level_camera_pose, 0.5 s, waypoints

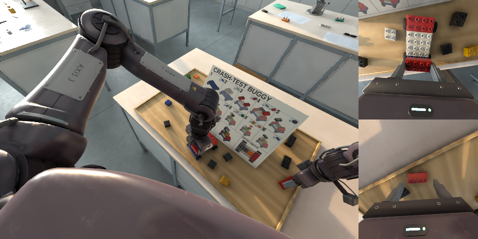R 461 612 125, 0 100 1, -91 0 -41, 80. L 72 596 265, 0 100 0, 51 0 -86, 63. Base. Head 21 55. Camera 683, 0 83 56, 100 0 0
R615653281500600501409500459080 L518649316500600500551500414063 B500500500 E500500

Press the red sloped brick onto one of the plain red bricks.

R616656281500600500408500460080 L518649316500600500551500414051 E499500
